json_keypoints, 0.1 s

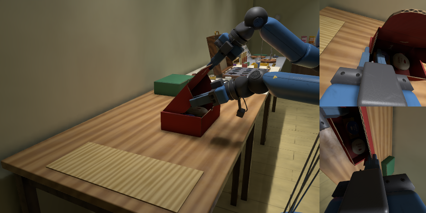R 496 -14 235, 66 -1 -75, 75 0 66, 2. L 504 128 129, 92 2 -40, 4 -100 3, 22. Base. Camera 204 945 396, 45 -83 -31, -88 -47 -2
{"right": {"points": [416.8, -13.0, 324.9, 487.7, -13.8, 227.5, 504.2, -13.9, 241.9]}, "left": {"points": [394.0, 125.7, 176.9, 505.0, 107.4, 130.1, 503.4, 149.4, 128.8]}, "base": [0.0, 0.0, 0.000]}

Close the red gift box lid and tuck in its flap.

{"right": {"points": [416.6, -12.9, 324.9, 487.7, -13.1, 227.7, 503.0, -13.3, 241.0]}, "left": {"points": [375.0, 141.5, 196.5, 483.6, 118.9, 146.0, 484.6, 160.9, 146.9]}, "base": [-0.1, 0.0, 0.000]}
